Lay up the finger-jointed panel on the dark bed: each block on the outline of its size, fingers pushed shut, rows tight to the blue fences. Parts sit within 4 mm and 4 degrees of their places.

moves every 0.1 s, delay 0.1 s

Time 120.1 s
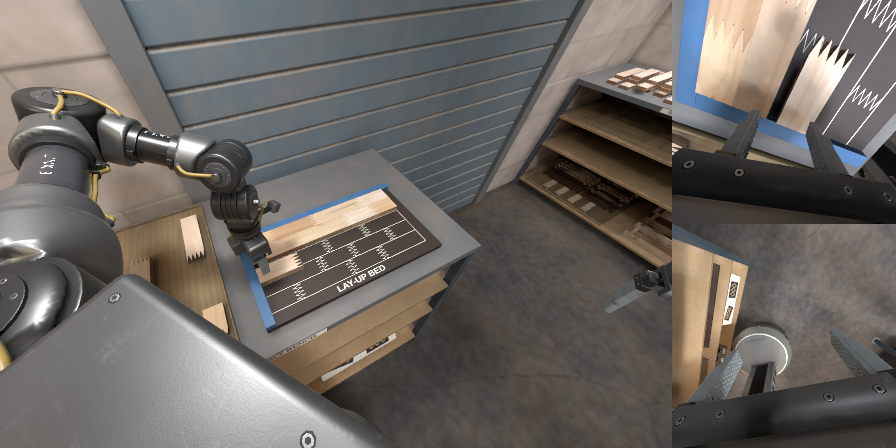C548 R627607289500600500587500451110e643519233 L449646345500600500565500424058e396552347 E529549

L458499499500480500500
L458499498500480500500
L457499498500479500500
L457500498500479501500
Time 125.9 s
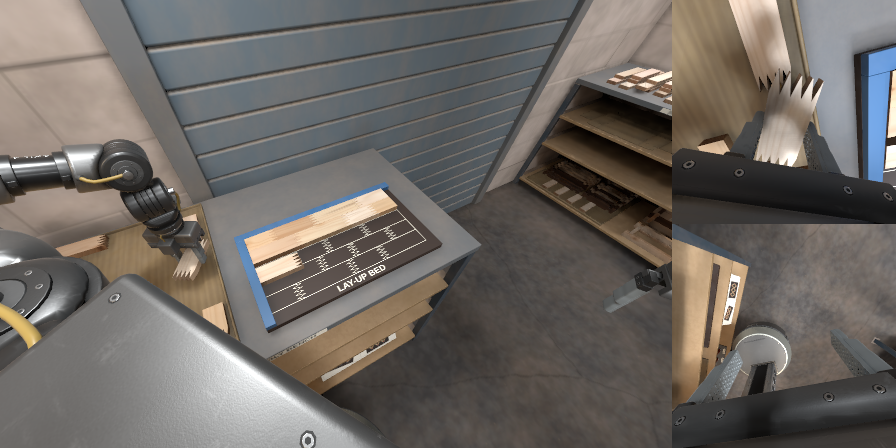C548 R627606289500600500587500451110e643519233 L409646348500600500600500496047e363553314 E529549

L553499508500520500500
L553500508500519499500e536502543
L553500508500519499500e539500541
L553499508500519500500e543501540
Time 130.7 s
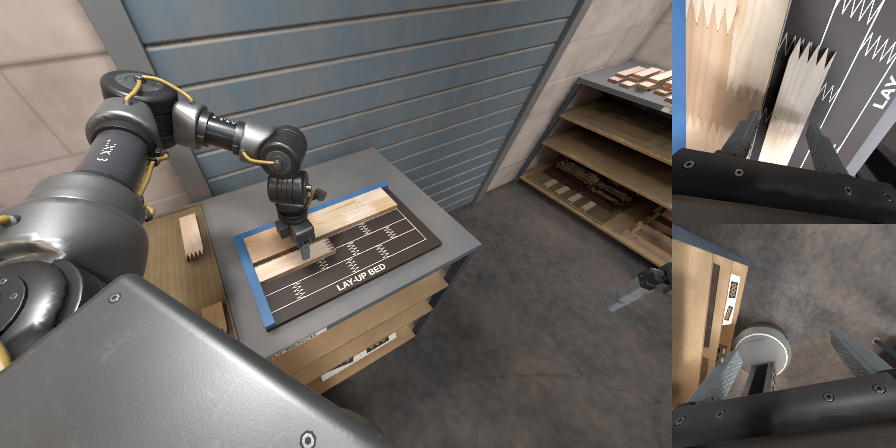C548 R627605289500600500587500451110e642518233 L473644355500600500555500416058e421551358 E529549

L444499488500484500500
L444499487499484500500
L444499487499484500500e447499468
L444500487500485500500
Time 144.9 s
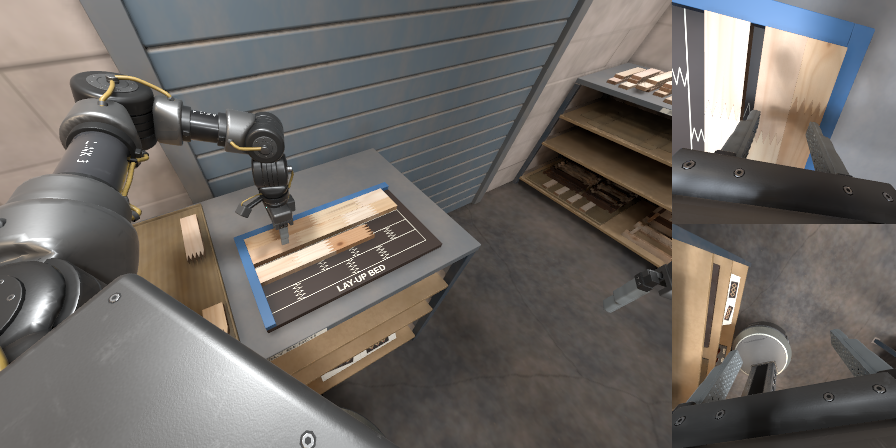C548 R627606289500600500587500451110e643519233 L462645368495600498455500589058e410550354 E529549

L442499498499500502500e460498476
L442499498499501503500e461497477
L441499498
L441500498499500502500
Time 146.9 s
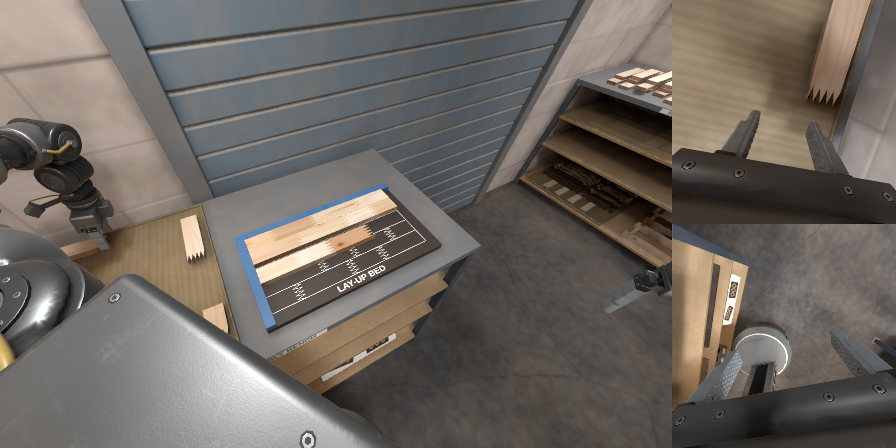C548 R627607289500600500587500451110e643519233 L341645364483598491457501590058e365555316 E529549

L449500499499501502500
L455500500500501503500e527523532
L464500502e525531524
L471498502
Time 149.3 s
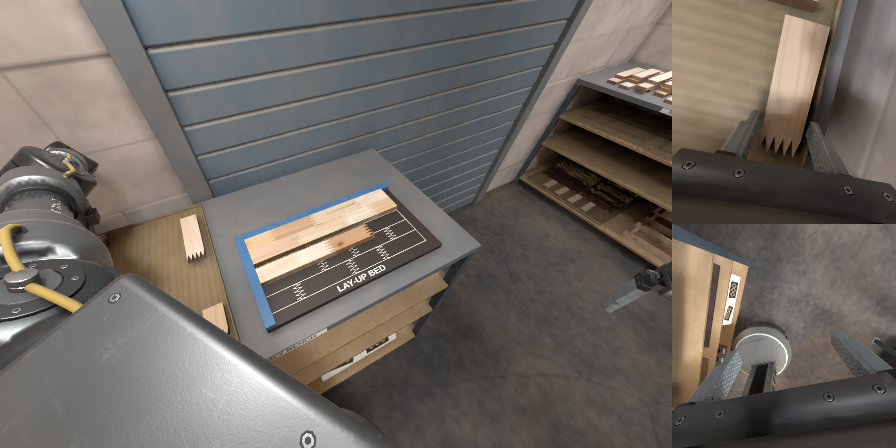C548 R627606289500600500587500451110e643519233 L320656369478597490457500590058e381570334 E529549

hold
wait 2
L500494500
L500484500
L500474500
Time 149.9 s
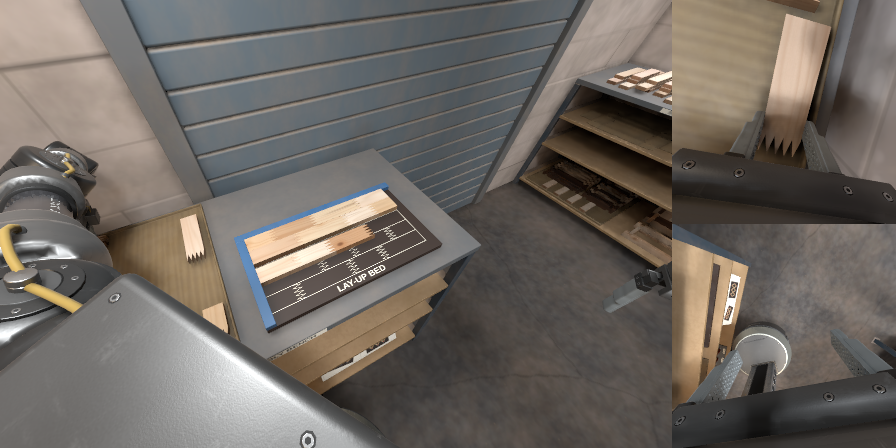C548 R627606289500600500587500451110e643519233 L320656369478597490457500590047e381570334 E529549

L500467500
L500472499
L501486499
L501497499
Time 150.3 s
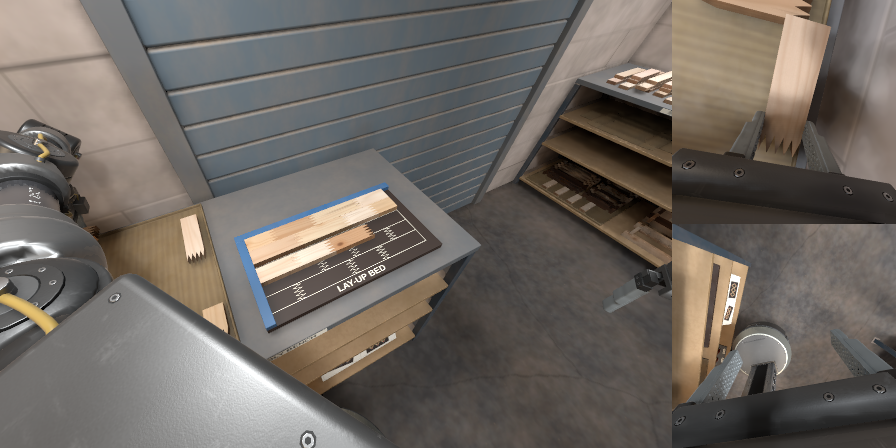C548 R627606289500600500587500451110e643519233 L320645369478597490457500590047e380563334 E529549

hold
hold
L508500500500504500500
L518499501500508500500
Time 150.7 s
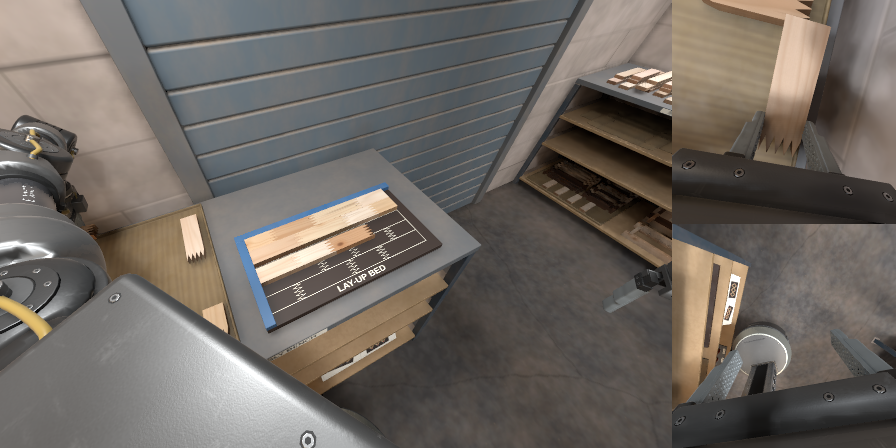C548 R627606289500600500587500451110e643519233 L320644369478597490457500590047e379562333 E529549

L530498503500512499500
L538498503500515499500
L545499504500518500500
L548499504500520500500
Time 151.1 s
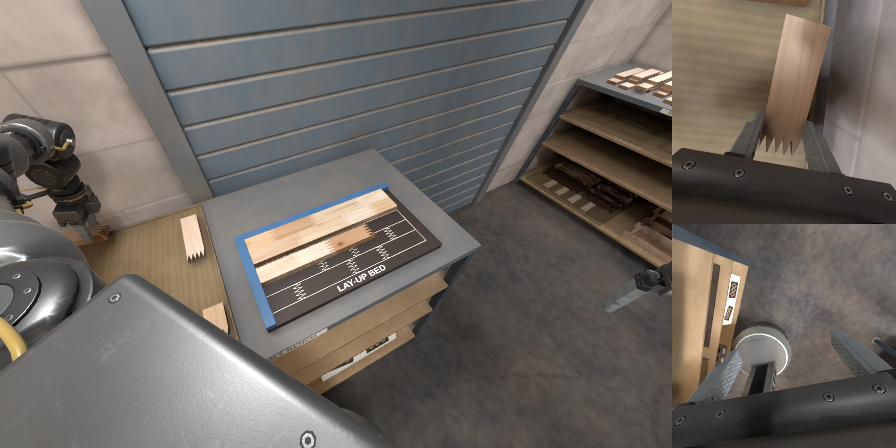C548 R627606289500600500587500451110e643519233 L329644370477597492469500595047e370555323 E529549

L550500504500521499500
L551500504500521499500
L551500503500520499500
L551500503500520500500
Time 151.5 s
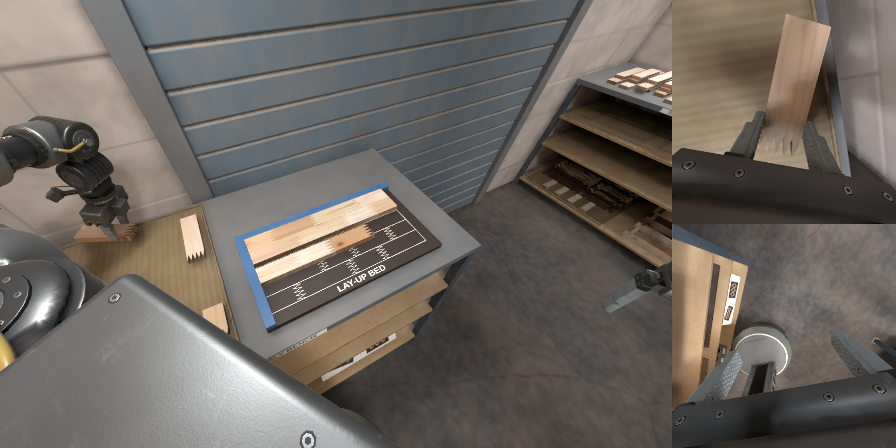C548 R627606289500600500587500451110e643519233 L350644371476597500500500600047e364554315 E529549

L551500504500520500500
L551500504500521499500
L550500504499521499500
L550500504499520500500
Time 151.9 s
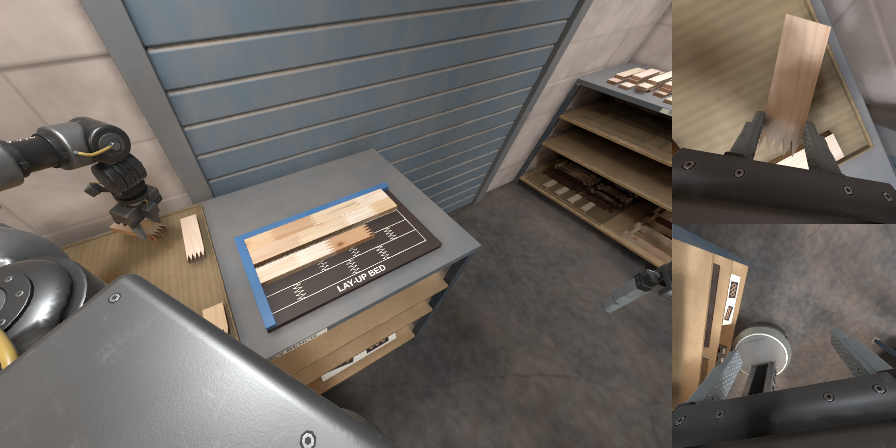C548 R627606289500600500587500451110e643519233 L371644373477597507528499596047e365554317 E529549

L549500504500520500500
L550500504500520500500
Re500500500 L550500503500520499500e514497519
L550500503500520500500
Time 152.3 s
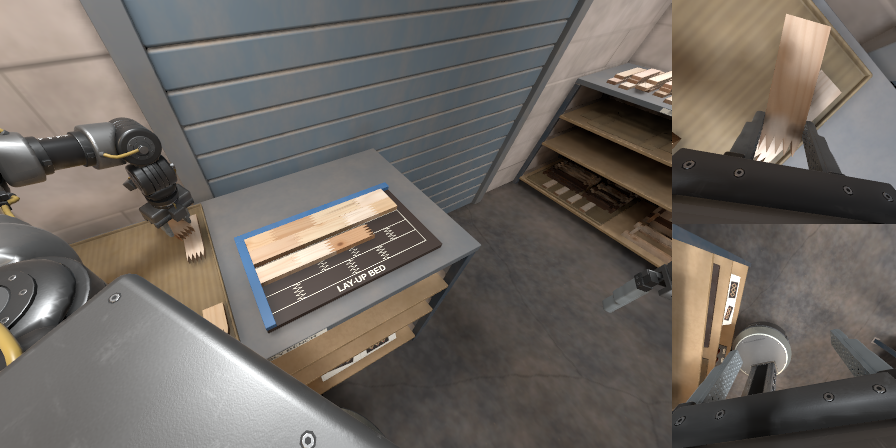C548 R627606289500600500587500451110e643519233 L391644374480597513554500584047e369554323 E529549

L550499504500521500500
L550500503500521500500
L550499504500520499500
L549499504500520499500
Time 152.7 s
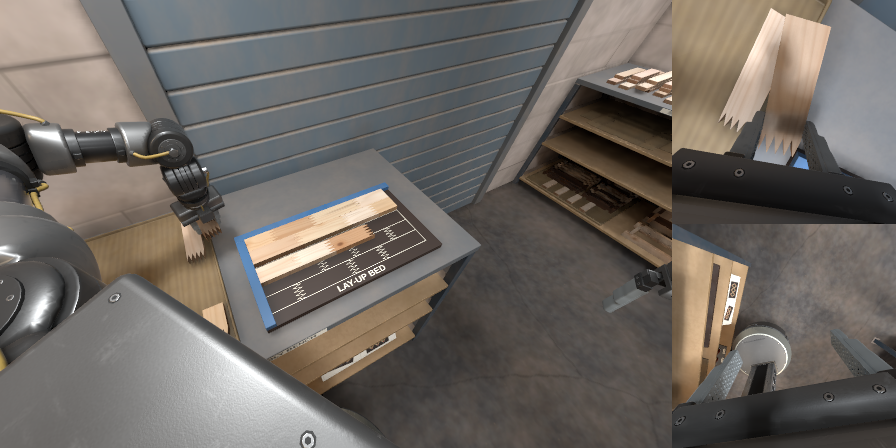C548 R627606289500600500587500451110e643519233 L412644375484597519576500565047e377553332 E529549

L550499504500520500500
L550500504500520500500e529496525
L550500504500520500500
L550499504500521500500
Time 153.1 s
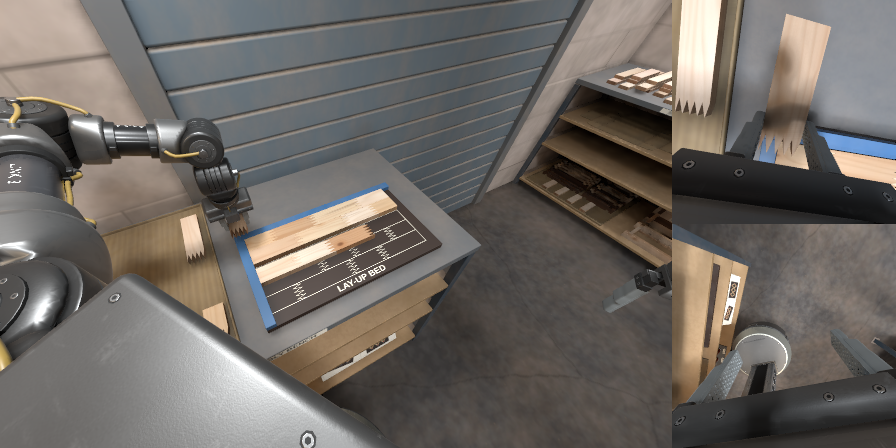C548 R627606289500600500587500451110e643519233 L432644377490597522591500541047e388552341 E529549

L549499503500520500500
L549499503500520499500
L550500504500520499500
L549500504500520500500
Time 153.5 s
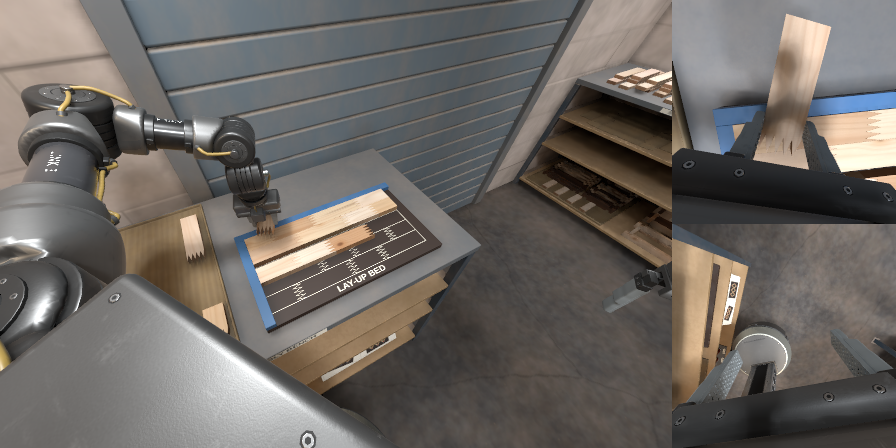C548 R627606289500600500587500451110e643519233 L452644378497597524599500513047e400552350 E529549

L550499504500521500500e536497517
L550499503501520500500
L550499504501520499500
L549500503500520500500
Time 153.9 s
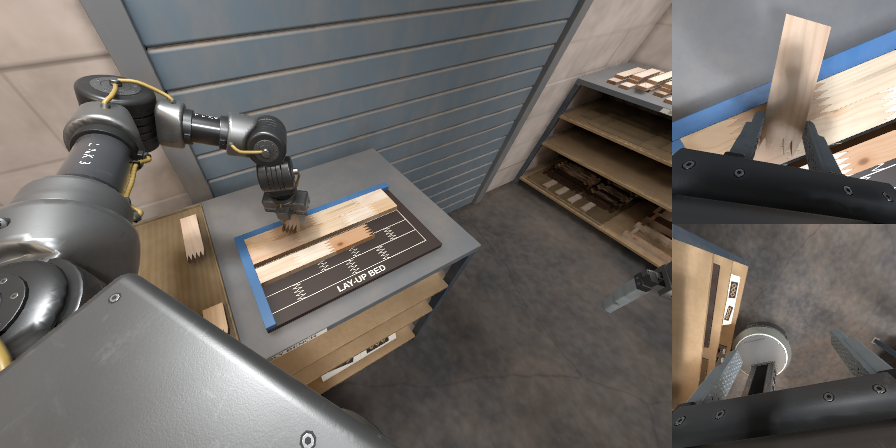C548 R627606289500600500587500451110e643519233 L472644380504597524599500484047e415551356 E529549

L549499504500520500500
L550499504500521500500
L550499504500521499500
L550499503500520499500e538498505
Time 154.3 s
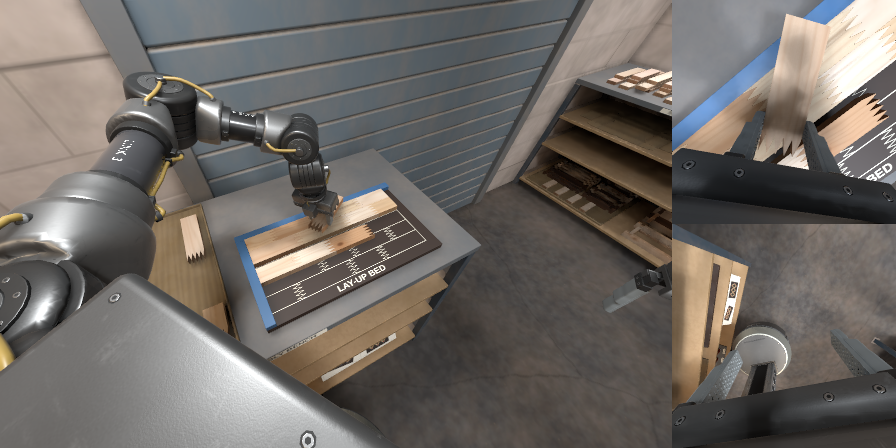C548 R627606289500600500587500451110e643519233 L493644381510597521590500457047e430552360 E529549

Re500500500 L549499504501520499500e540497503
L549499504501520500500
L550499504501520500500
L549499504500520500500
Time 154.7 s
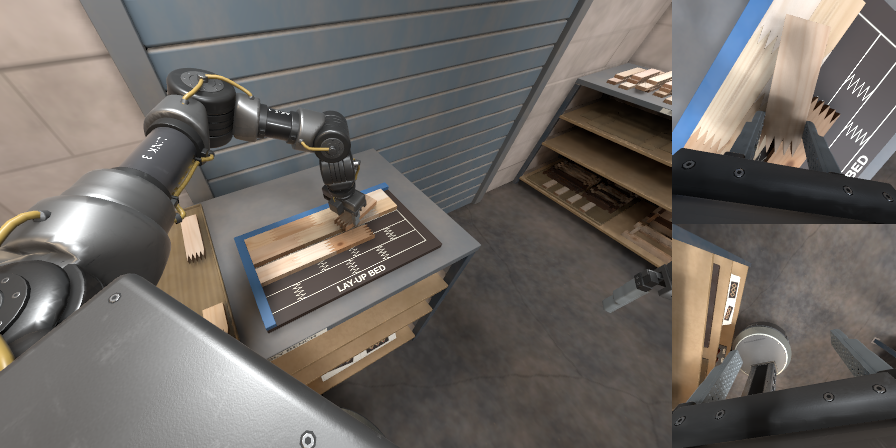C548 R627606289500600500587500451110e643519233 L513644383516597518574500433047e446551361 E529549

L545499503500518499500
L539500503500516499500
L531500502501513499500
L524499502501510500500
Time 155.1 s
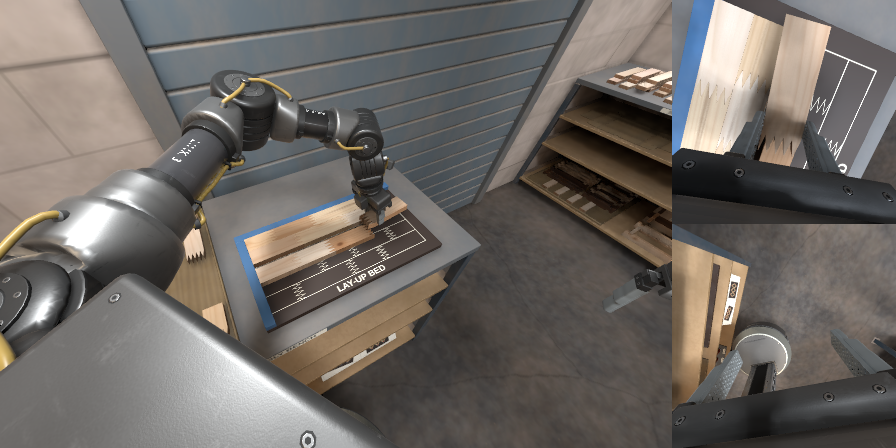C548 R627607289500600500587500451110e642519233 L529643384520597513557499418047e462552359 E529549

L513499501501505500500
L504499501500502500500
hold
hold
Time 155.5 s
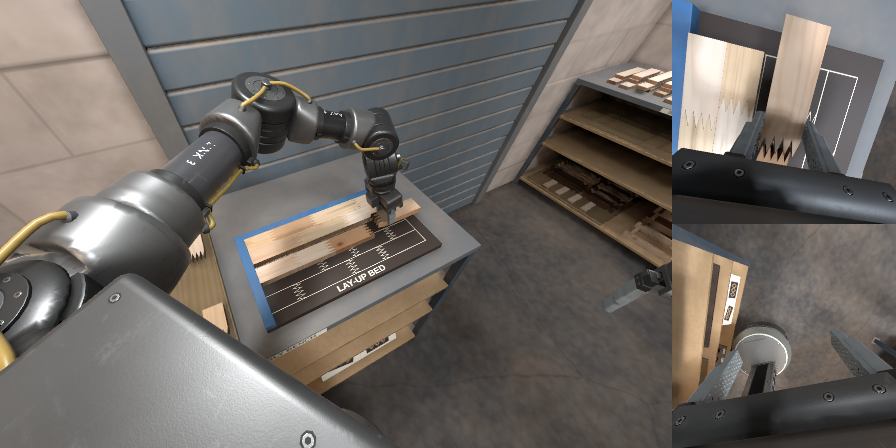C548 R627607289500600500587500451110e642519233 L538643384521597511546500411047e469552358 E529549

hold
hold
L500507499
L498515498
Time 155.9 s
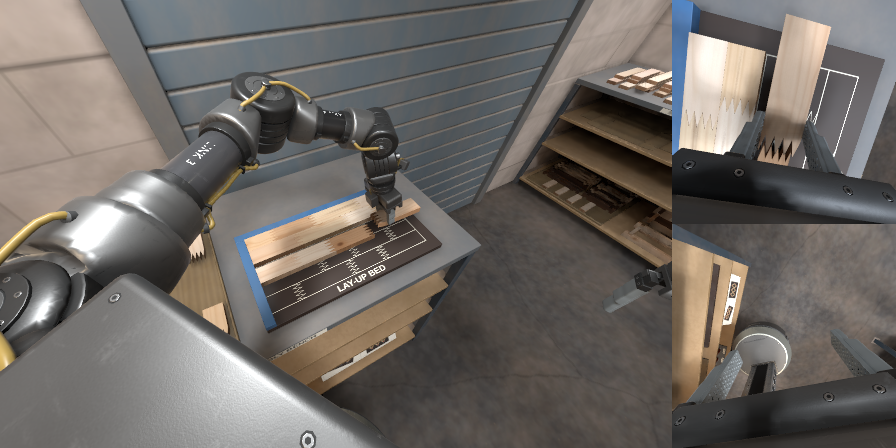C548 R627606289500600500587500451110e643519233 L538644385522597511546500411047e469552358 E529549

L496520498
L495519498
L493514496
L491509494
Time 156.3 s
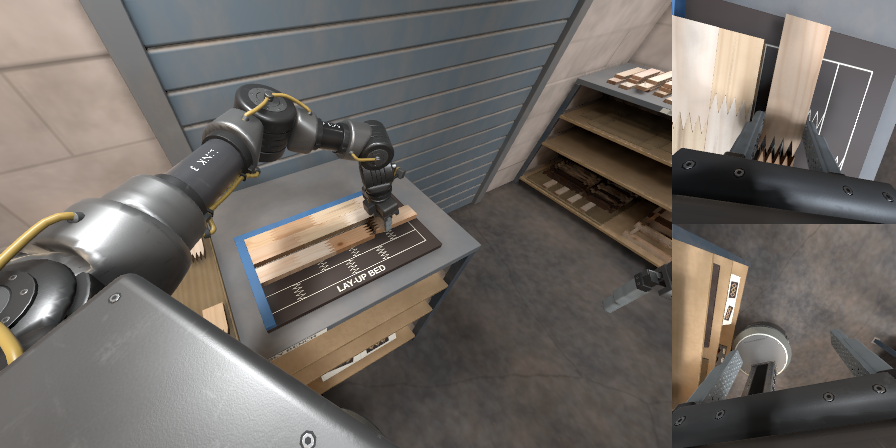C548 R627606289500600500587500451110e643519233 L536651384521597511546500411047e469557358 E529549

L489503494
L488500493
L488499494499500501500
L488500494499500502500
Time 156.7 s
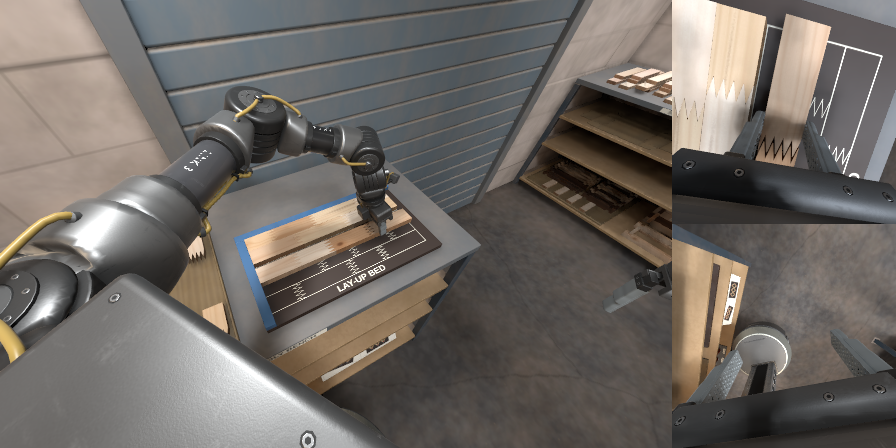C548 R627606289500600500587500451110e643519233 L532652382523597512546500411047e464558359 E529549

hold
L490500495
R497498499 L491500496
hold
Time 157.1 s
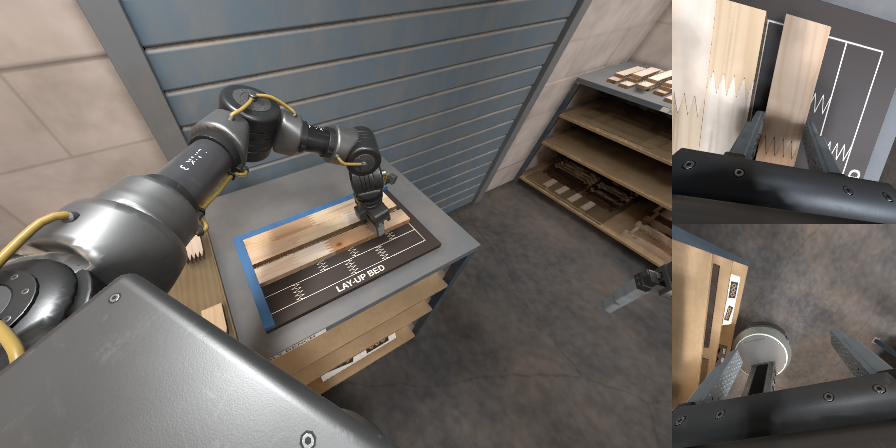C548 R627607289500600500587500451110e642519233 L530652381522597511546500411047e461558359 E529549

hold
L497501498499500502500
R499499498 L500501498500500501510
L500500498500500500507
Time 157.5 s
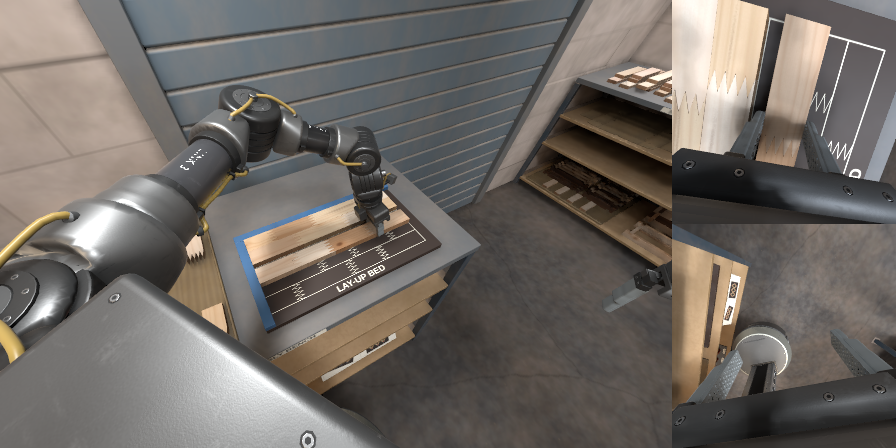C548 R627607289500600500587500451110e642519233 L530653381522597511546500411047e461558359 E529549

hold
hold
L501499500
L501491500
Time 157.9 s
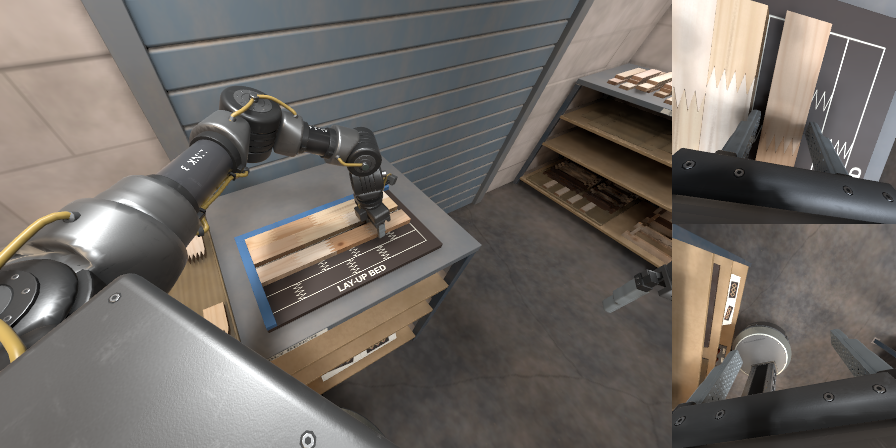C548 R627606289500600500587500451110e643519233 L531653381522597511546500411057e462558359 E529549

R500500499 L499483497500500501500
L492481485498500503500
R499499500 L484486470496500507500
Re500500500 L477494458495500509500e499487500
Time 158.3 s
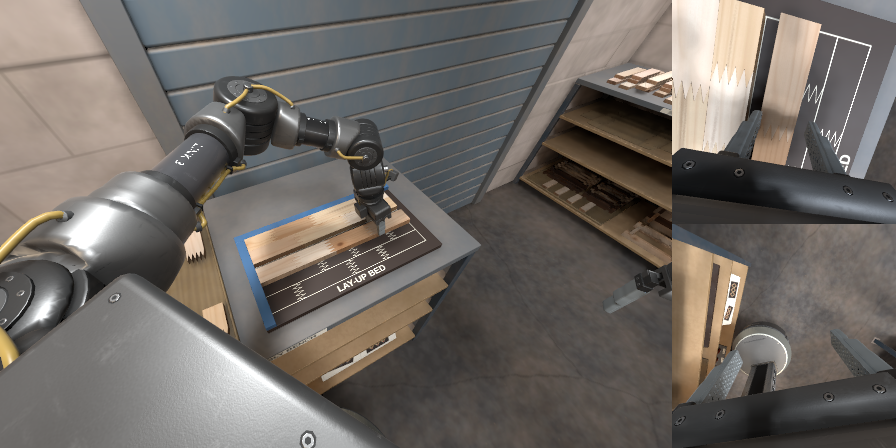C548 R627607289500600500587500451110e643519233 L530648378520597510546500411054e461554360 E529549

L474501452494500511500
L473505452494500511500
L476507457495500510500
L478514470496500507500
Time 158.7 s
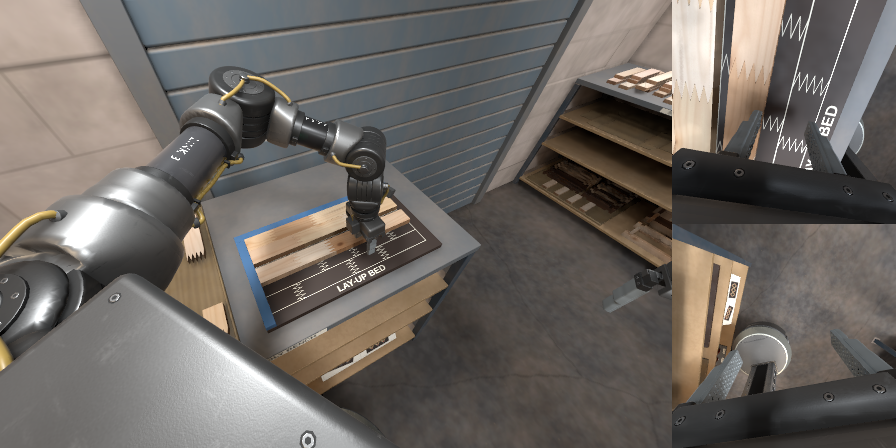C548 R627606289500600500587500451110e643519233 L519647359505600503546500411054e461551360 E529549

L481520483
L483520497499500502500
L486514506
L489507512
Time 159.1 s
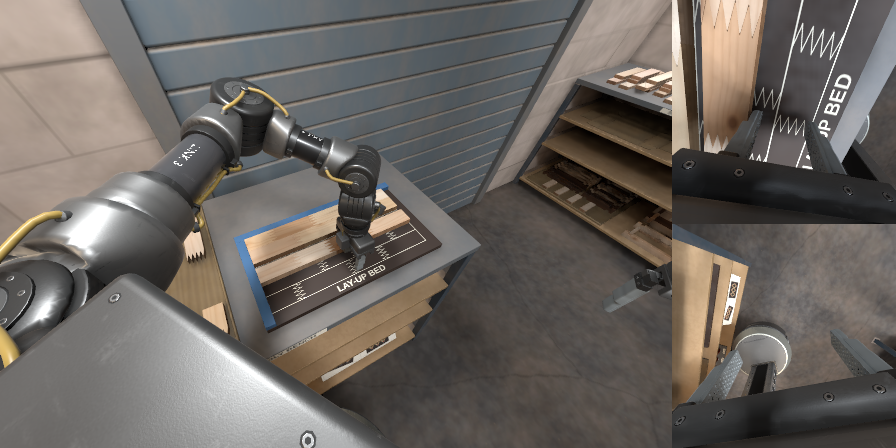C548 R627606289500600500587500451110e643519233 L512654353500600500546500411054e459555360 E529549

L491502514
L495499510
L498499505
L500499501500500500500
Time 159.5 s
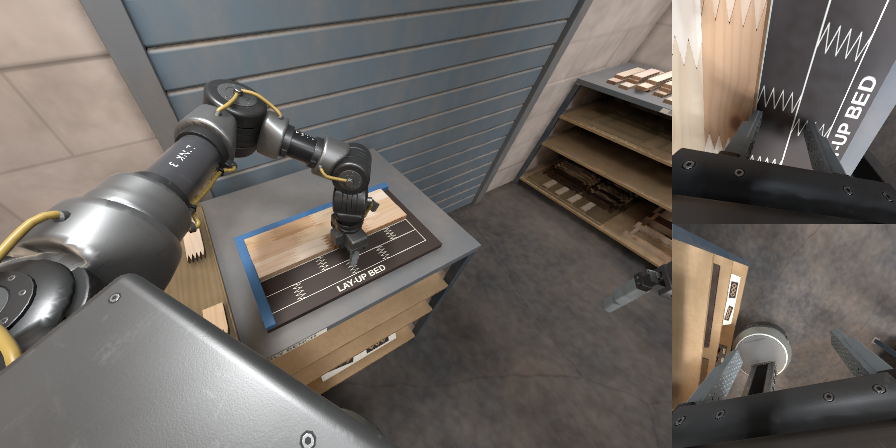C548 R627606289500600500587500451110e643519233 L509655357500600500546500411053e456556361 E529549

R500500500
hold
L500499500
L501497498
L502491497
L502483497
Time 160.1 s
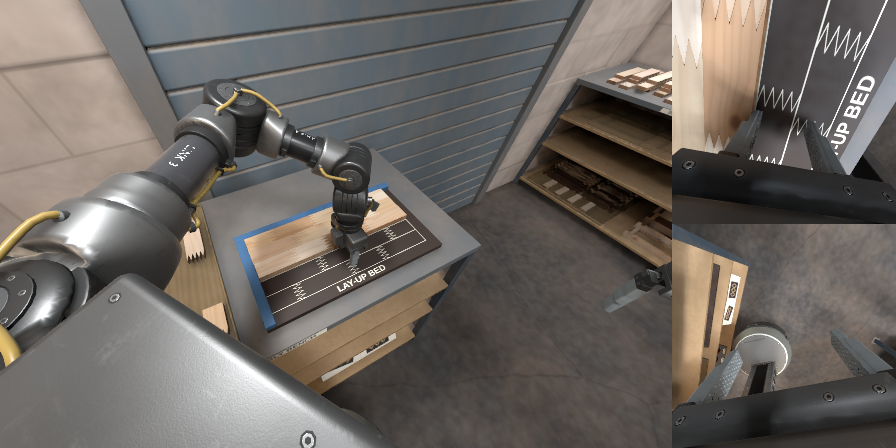C548 R627606289500600500587500451110e643519233 L509654357500600500546500411054e456556360 E529549

L494478499500497500500
L480478502500492500500
L464484506500487500504
L453493509500483500500
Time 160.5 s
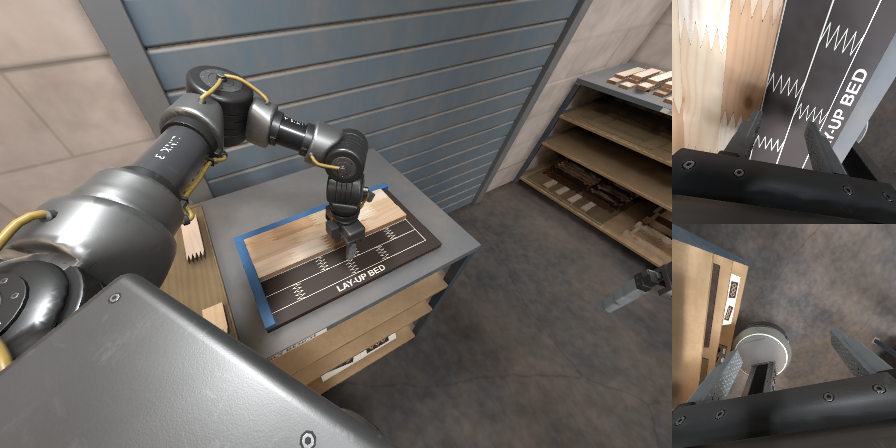C548 R627607289500600500587500451110e642519233 L506647357500600500551500414054e451551361 E529549

L447498511500481500500e449497497
L445500512500480500500e447497494
L445500511499480500500e446497491
L445500510499479500500
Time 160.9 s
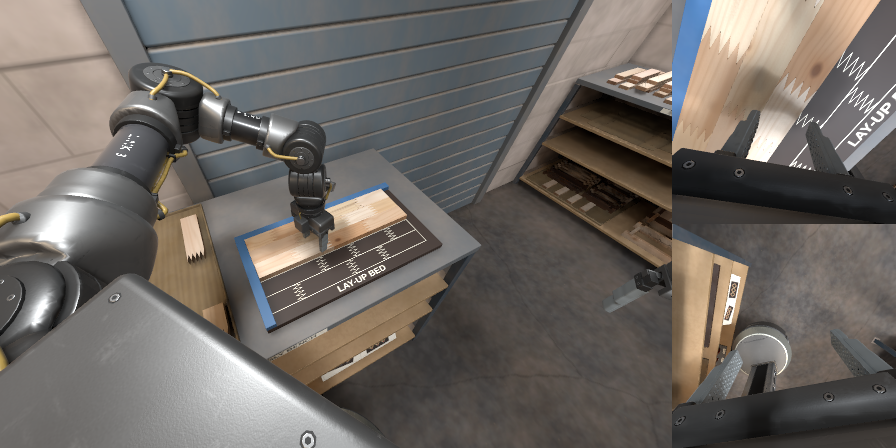C548 R627606289500600500587500451110e643519233 L486645361500600501571500429058e432549360 E529549

L446499511500480500500
L445499511500480500500
L445500511500480501500
L445500511500480501500
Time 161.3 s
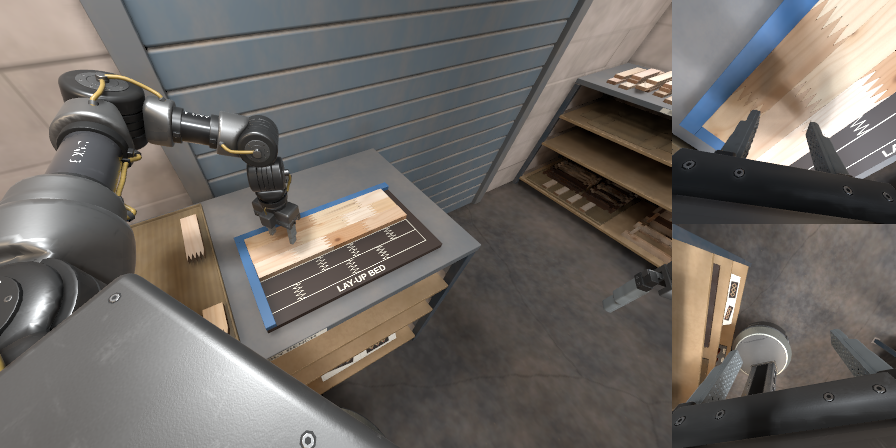C548 R627606289500600500587500451110e643519233 L461645366501600500590499456058e410549354 E529549

L446500511500480501500
L446500511500479500500
L446500511500480500500
L445499511500480500500
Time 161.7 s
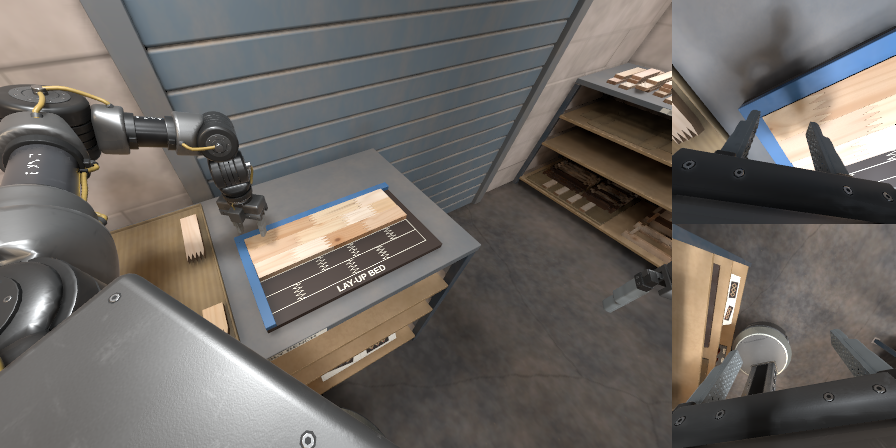C548 R627606289500600500587500451110e643519233 L439645371500600500599499483058e392551345 E529549

Re500500500 L445499511500480500500e472499477
L446500511500480501500
L446500511500480501500
L446500511500480501500
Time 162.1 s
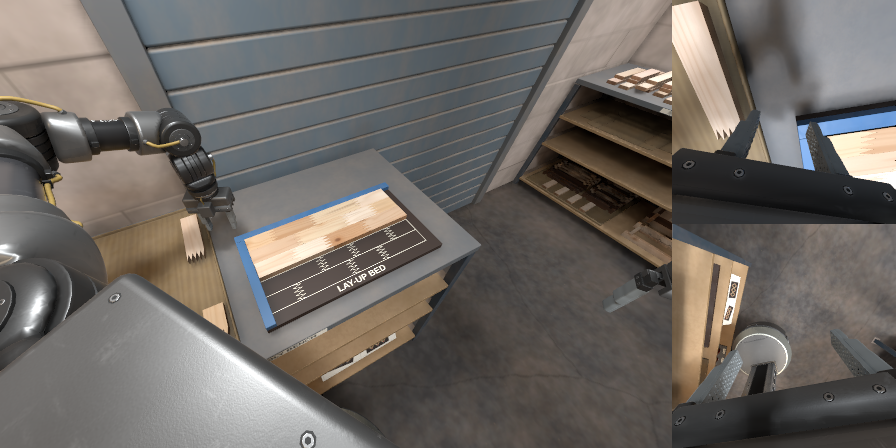C548 R627606289500600500587500451110e643519233 L417645376500600500599500511058e381551335 E529549

L447499511501480500500
L452499510501482500500
L459500508500485500500
L470500506500489501500
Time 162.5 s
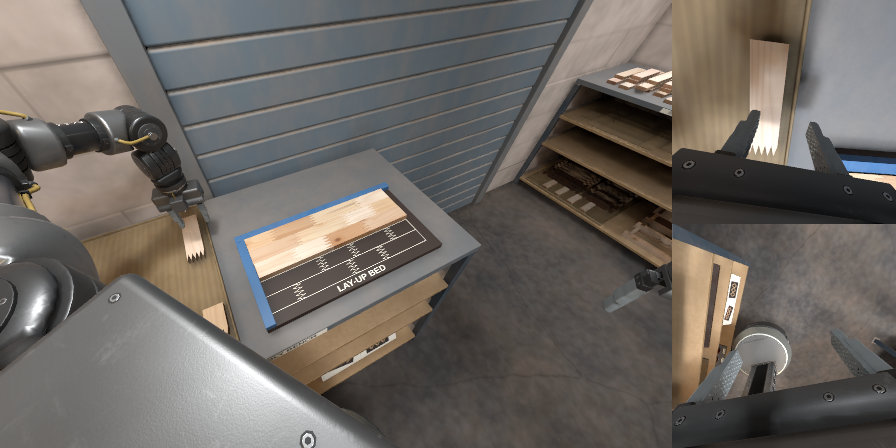C548 R627606289500600500587500451110e643519233 L396644380501600500593499538058e374552329 E529549

L483500504500493501500
L493499502
hold
hold
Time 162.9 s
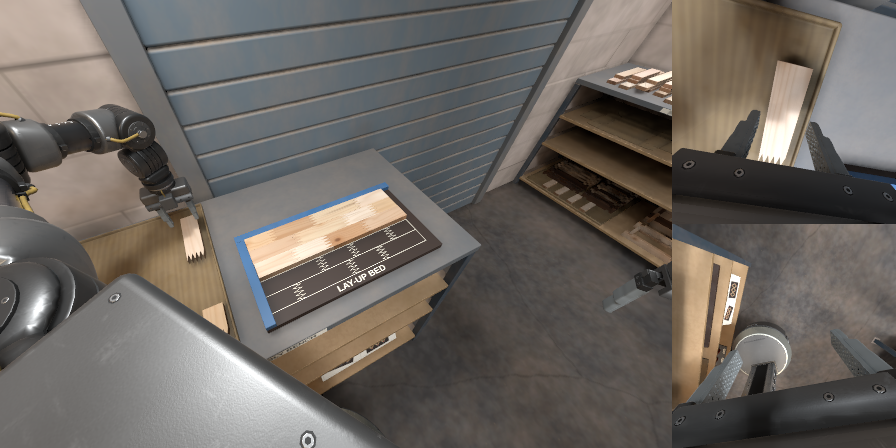C548 R627606289500600500587500451110e643519233 L389644381500600500589500545058e373553328 E529549

L500500500
L500501500
L501508498
L503517495
L503523494
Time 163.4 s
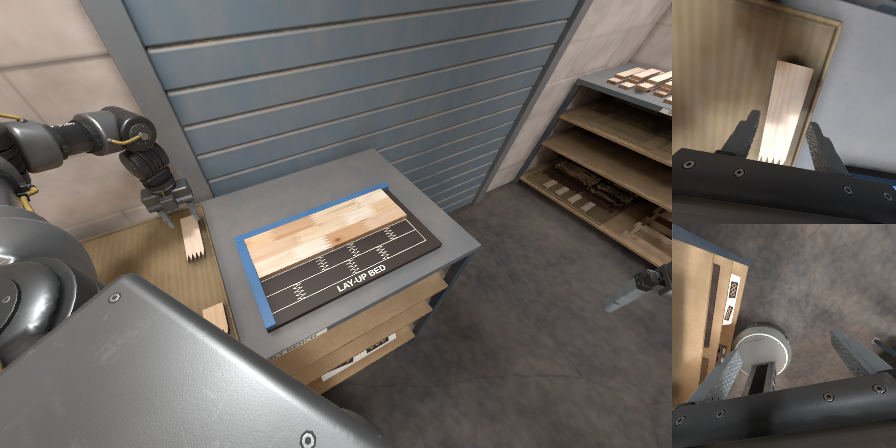C548 R627606289500600500587500451110e643519233 L389646381500600500589500545058e373553328 E529549

L503525495
L502521497
L501515499
L500508500
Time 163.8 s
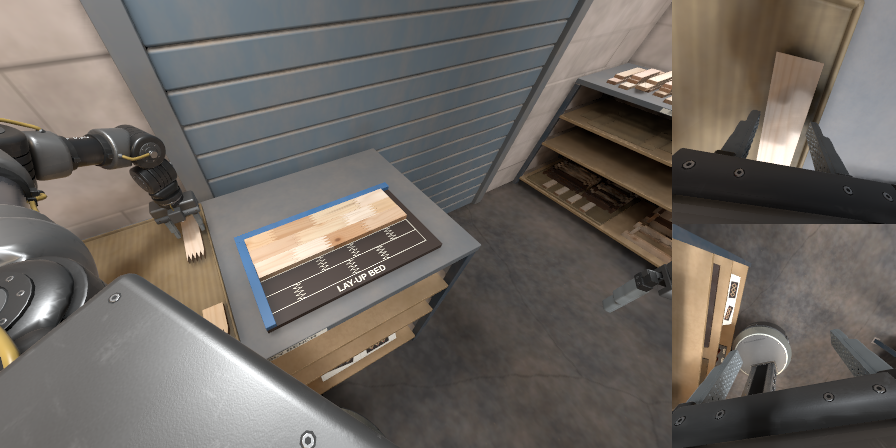C548 R627606289500600500587500451110e643519233 L390656379500600500589500545058e374555329 E529549

L500503500
hold
L499499499500500500475
hold
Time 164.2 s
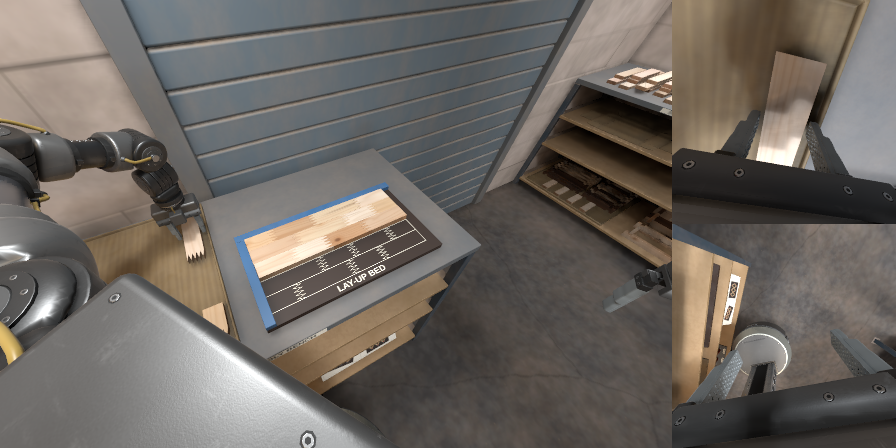C548 R627606289500600500587500451110e643519233 L390657379500600500589500545058e375556330 E529549

L500500500
hold
L500498500
L500489500
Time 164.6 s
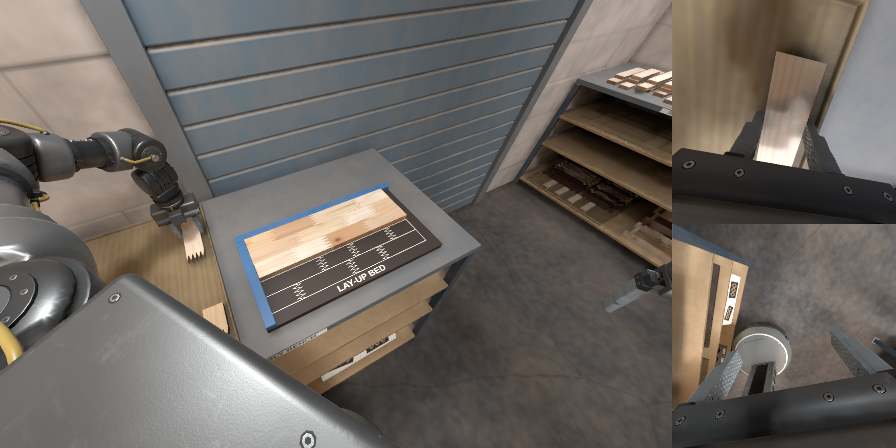C548 R627606289500600500587500451110e643519233 L390657379500600500589500545047e375556330 E529549

L500479500
L501470500
L501469499
L500479500
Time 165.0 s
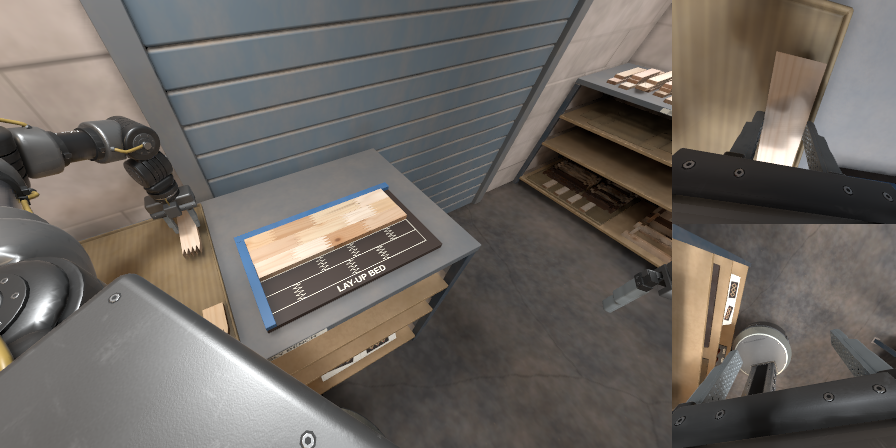C548 R627606289500600500587500451110e643519233 L390648379500600500589500545047e373554327 E529549

L500491500
hold
hold
L500500500
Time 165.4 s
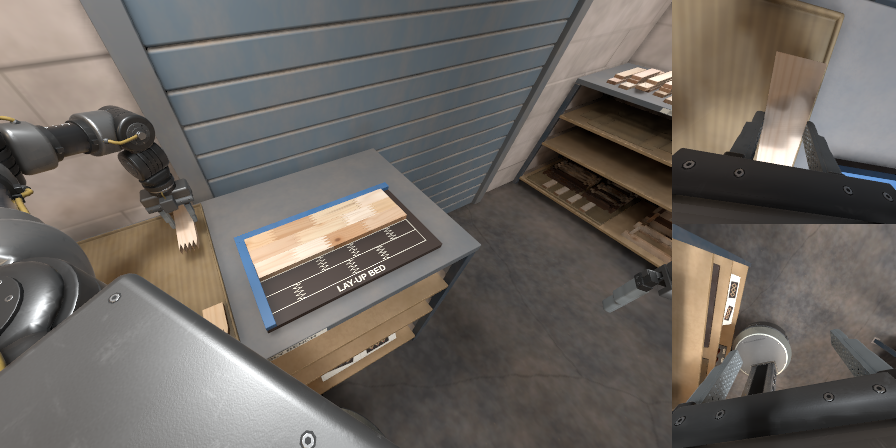C548 R627606289500600500587500451110e643519233 L390644379500600500589500545047e372553326 E529549

L503500498501498500500
L509500495501495500500
L517499492500491500500
L525499488499487500500
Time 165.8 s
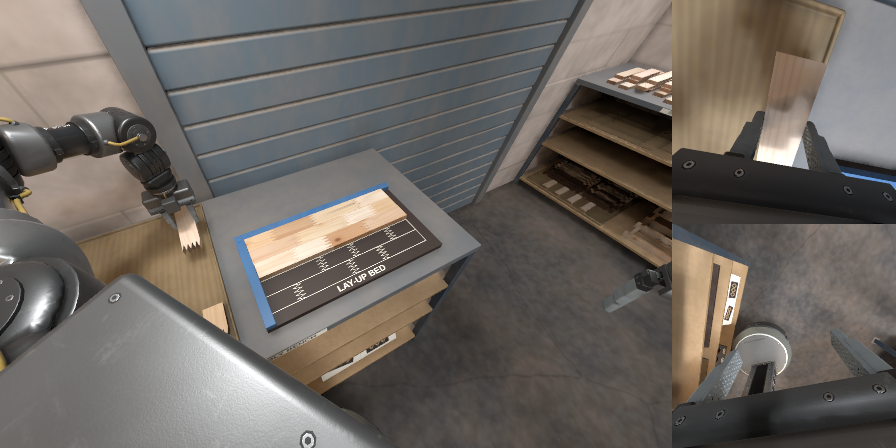C548 R627606289500600500587500451110e643519233 L393645378500600501587500549047e372553326 E529549

L530500486500484500500
L534500484500482500500
Re500500500 L536499482500481499500e505496506
L537499482499481499500
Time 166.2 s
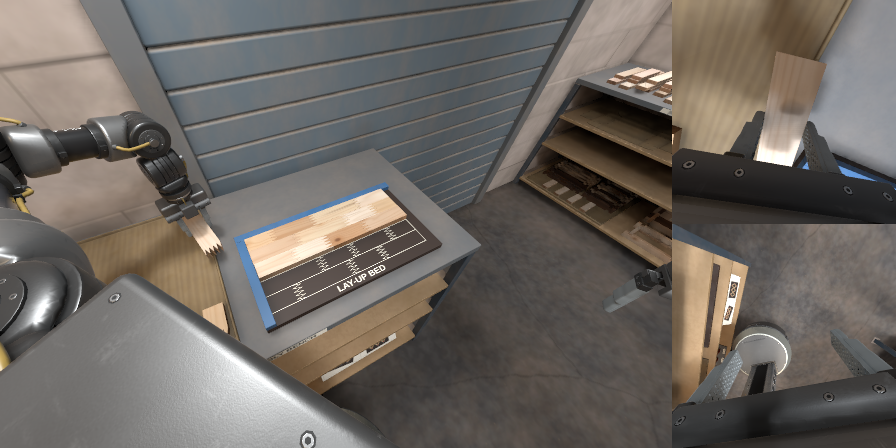C548 R627606289500600500587500451110e643519233 L405645372500600501573500568047e372553326 E529549

L537499483500480499500
L536500482500480500500
L537500482500481500500
L537500482499481500500
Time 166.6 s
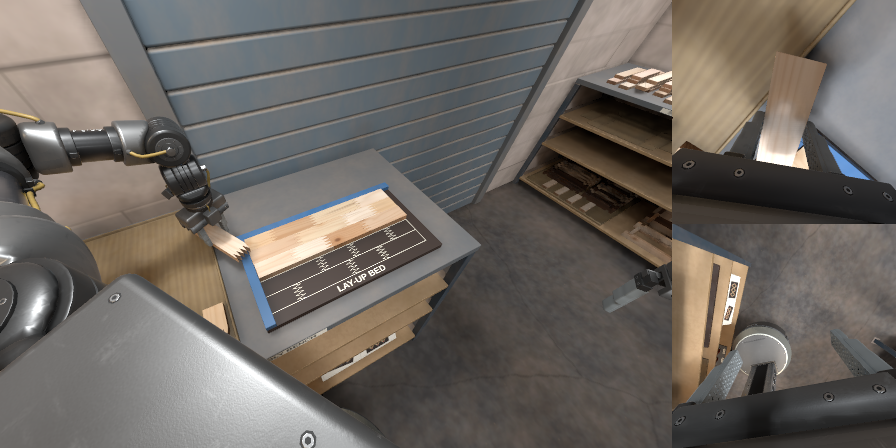C548 R627606289500600500587500451110e643519233 L420644365500600501552499585047e375552330 E529549

L537500482499480499500
L537499483500480499500
L537500483500480500500
L536500483500480500500e525498522
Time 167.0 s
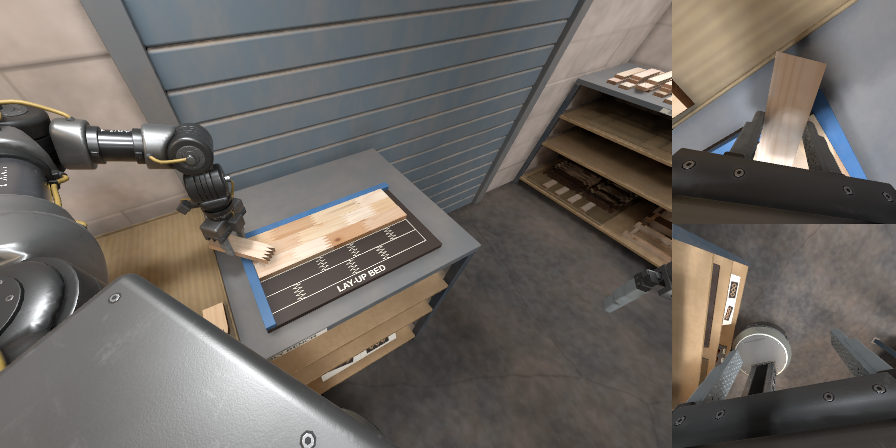C548 R627606289500600500587500451110e643519233 L435644358500600501527499596047e382552337 E529549

L536500482499480500500e527497522
L537499482499480499500e528499521
L537499482500480499500e531501521
L536499483500481500500e534500521
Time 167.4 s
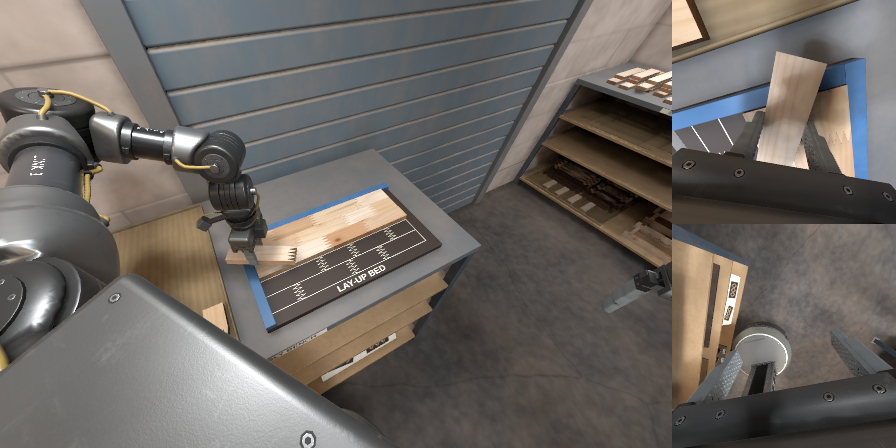C548 R627607289500600500587500451110e643519233 L450645351500600500499500600047e393552345 E529549

L536500482500481500500e538500521
L537500483500480500500e541501520
L535500483500481500500e539500518
L532499485499483499500e538499514
